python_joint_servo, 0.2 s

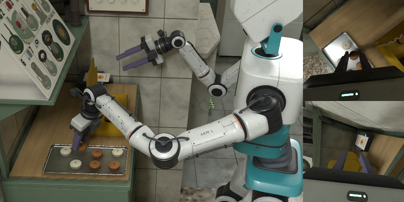R joints 33 12 -9 113 20 -78 87, 640 -170 187, 86 26 -44, -39 -23 -89, 50. L joints 71 33 -59 70 63 -83 15, 658 243 60, 33 -9 -94, -25 -97 0, 38. Torso joints 358. Base. Camera 133 1212 964, 22 -81 -55, -96 -28 3
right.servo_j([0.568, 0.203, -0.159, 1.975, 0.355, -1.368, 1.510])
right.gripper.move(0.050)
left.servo_j([1.239, 0.581, -1.031, 1.221, 1.093, -1.452, 0.260])
left.gripper.move(0.038)
torso.move(0.358)
base.move(0.000, 0.000, 0.000)

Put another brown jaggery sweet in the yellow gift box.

right.servo_j([0.549, 0.179, -0.110, 1.990, 0.325, -1.364, 1.580])
left.servo_j([1.256, 0.579, -1.024, 1.221, 1.099, -1.473, 0.259])
left.gripper.move(0.034)
